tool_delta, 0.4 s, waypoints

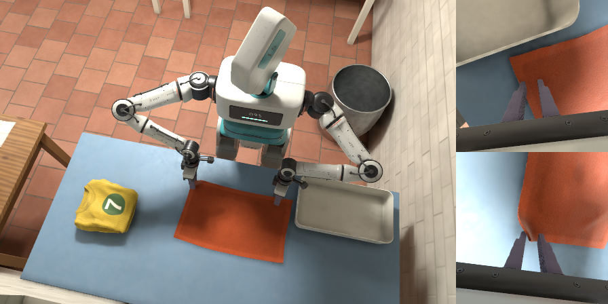R -151 1502 504, -3 97 -25, -19 -25 -95, 25. L 243 1501 427, -4 97 -25, -39 -24 -89, 25. Base. Camera 1536, 1 91 41, 100 -1 0

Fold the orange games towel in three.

R497497475511500500500 L529491482500500501500 B500500500
